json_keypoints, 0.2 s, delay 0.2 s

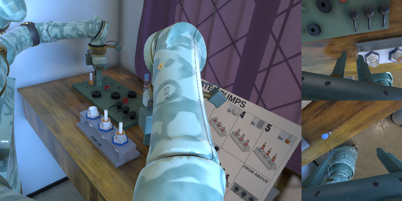R 441 -233 283, 0 0 -100, 0 -100 0, 110. L 453 357 162, 0 -1 -100, -6 -100 1, 24. Base. Camera 259 -546 614, 37 78 -50, 92 -39 8
{"right": {"points": [441.2, -233.6, 403.4, 441.1, -168.4, 283.5, 441.1, -298.4, 283.3]}, "left": {"points": [453.5, 358.2, 281.7, 452.2, 334.3, 162.1, 454.6, 378.7, 161.5]}, "base": [0.0, 0.0, 0.000]}

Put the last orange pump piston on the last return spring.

{"right": {"points": [441.5, -233.3, 403.1, 441.4, -168.3, 283.1, 441.4, -298.3, 283.1]}, "left": {"points": [461.4, 473.9, 263.3, 460.2, 451.0, 143.5, 462.6, 495.4, 143.2]}, "base": [-0.1, -0.2, 0.000]}
